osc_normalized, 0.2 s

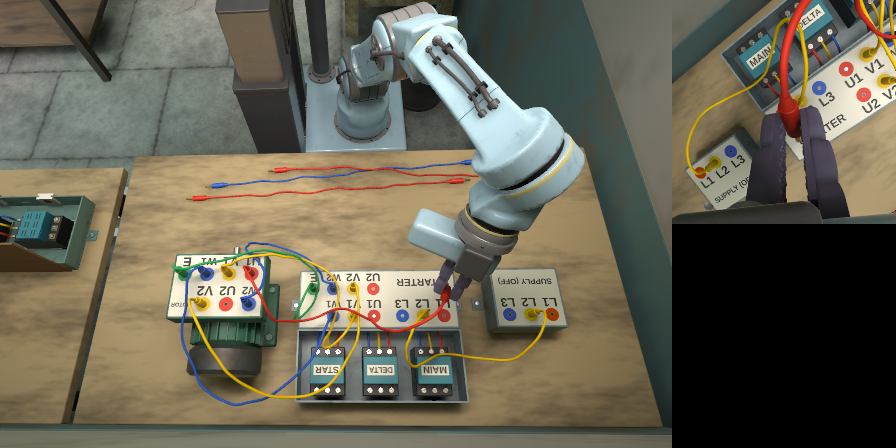R 145 -623 262, -24 -46 -86, -90 44 1, 10. Base. Camera 13 -753 779, -3 40 -92, 100 -1 -4

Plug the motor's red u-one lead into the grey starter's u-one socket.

[-0.124, -0.060, -0.095, -0.143, 0.050, 0.119, 1.00, 0.000, 0.000, 0.000]
